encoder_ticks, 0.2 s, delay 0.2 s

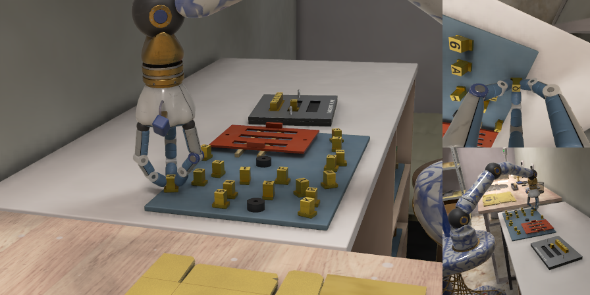R joints -34 48 -8 63 1 71 39, 576 272 34, 2 -8 -100, 98 -18 4, 11, tips 0 -15 146, 12 8 146, -10 6 145. Torso joints 461. Base. Camera 165 1185 395, 32 -90 -31, -94 -33 -3
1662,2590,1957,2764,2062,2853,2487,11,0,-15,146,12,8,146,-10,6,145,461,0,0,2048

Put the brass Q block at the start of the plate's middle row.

1666,2559,1946,2741,2068,2911,2520,0,0,-10,144,8,3,143,-7,4,144,461,0,0,2048
